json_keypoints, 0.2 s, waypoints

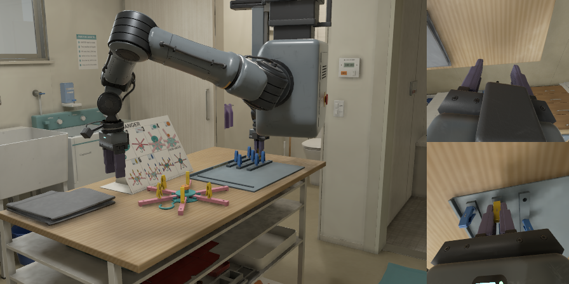R 288 -789 54, 0 1 -100, -95 31 0, 14. L 495 235 207, 0 0 -100, -85 53 0, 59. Base. Camera -199 1309 542, 32 -93 -20, -94 -33 -1
{"right": {"points": [287.8, -789.7, 174.0, 303.6, -794.3, 53.9, 271.7, -783.8, 54.0]}, "left": {"points": [495.2, 235.8, 326.6, 461.1, 256.5, 206.6, 528.3, 214.0, 206.6]}, "base": [0.0, 0.0, 0.000]}

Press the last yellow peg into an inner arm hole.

{"right": {"points": [288.3, -784.7, 209.4, 297.6, -787.5, 89.4, 278.6, -781.5, 89.4]}, "left": {"points": [495.0, 235.9, 326.6, 460.8, 256.6, 206.7, 528.0, 214.1, 206.5]}}
